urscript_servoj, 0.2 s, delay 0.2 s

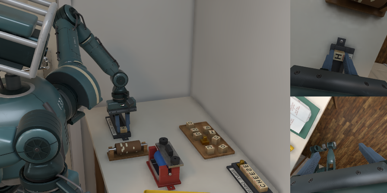R joints 151 58 -127 99 -59 103 -145, 396 -332 331, 0 0 -100, 0 -100 0, 110. L joints 44 142 -104 123 117 -34 -90, 49 527 31, 10 -8 -99, -75 -66 -2, 27. Torso joints 337. Base. Camera 744 -711 830, -39 82 -42, 90 43 0
servoj([2.6351, 1.0088, -2.2160, 1.7303, -1.0224, 1.7940, -2.5354]) # right
rq_move(0) # right
servoj([0.7756, 2.4864, -1.8152, 2.1544, 2.0348, -0.5998, -1.5753]) # left
rq_move(192) # left
set_torso([0.337])
set_base([0.000, 0.000, 0.0000])

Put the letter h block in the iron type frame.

servoj([0.7923, 2.4894, -1.8263, 2.1501, 2.0418, -0.6021, -1.5918]) # left
rq_move(167) # left
set_base([0.000, 0.000, -0.0001])
